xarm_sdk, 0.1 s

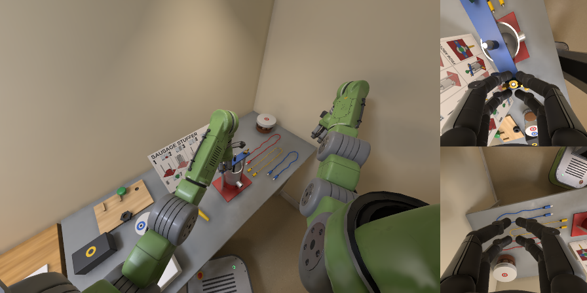R 540 -613 279, 0 0 -100, -32 95 0, 6, tips 18 -11 146, 18 11 147, -18 11 146, -18 -11 146. L 479 -99 256, 0 0 -100, -100 -4 0, 4, tips 18 10 147, 18 -10 147, -18 -10 147, -18 10 146. Base. Camera 112 -18 814, 65 -12 -75, -18 -98 0
right.set_servo_cartesian([540.4, -612.6, 279.3, 179.8, 0.3, -161.3])
right.set_gripper_position(42)
right.move_thumb(18.2, -11.2, 146.4)
right.move_index(18.4, 11.1, 146.8)
right.move_middle(-18.4, 10.6, 146.3)
right.move_ring(-18.4, -10.6, 146.3)
left.set_servo_cartesian([478.8, -99.2, 256.5, -179.9, 0.0, -87.7])
left.set_gripper_position(30)
left.move_thumb(18.3, 10.4, 147.0)
left.move_index(18.4, -10.0, 146.6)
left.move_middle(-18.4, -9.6, 146.8)
left.move_ring(-18.4, 9.9, 146.3)
base.move(0.0, 0.0, 0.0)

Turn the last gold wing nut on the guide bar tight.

right.set_servo_cartesian([540.3, -612.5, 279.4, 179.8, 0.3, -161.3])
right.set_gripper_position(43)
right.move_thumb(18.2, -11.3, 146.0)
right.move_index(18.4, 11.1, 146.5)
right.move_middle(-18.4, 11.2, 146.5)
right.move_ring(-18.4, -10.9, 146.4)
left.set_servo_cartesian([479.3, -99.3, 255.7, -180.0, 0.1, -99.7])
left.set_gripper_position(31)
left.move_thumb(18.1, 9.8, 147.2)
left.move_index(18.4, -10.3, 146.7)
left.move_middle(-18.4, -9.5, 146.8)
left.move_ring(-18.4, 10.3, 146.2)
